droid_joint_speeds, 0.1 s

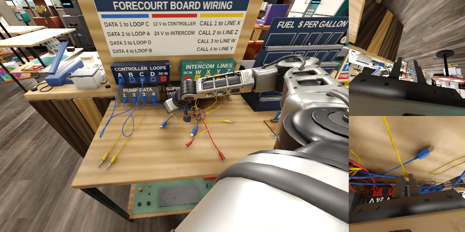R joints 75 74 -96 113 48 -50 57, 487 -344 63, 57 -2 -82, 3 100 0, 12. L joints 69 84 -56 129 68 -73 47, 445 329 242, 65 0 -76, 0 100 0, 27. Torso joints 444. Base. Head -40 43. Camera 104 -53 473, 56 -47 -68, -64 -77 0

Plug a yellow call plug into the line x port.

[0.15, 0.46, 0.22, 0.69, -0.01, -0.59, 0.46, 1.00, 0.00, 0.00, 0.00, 0.00, 0.00, 0.00, 0.00, 0.76, 0.000, 0.000, 0.000, 0.00, 0.00, 0.00]
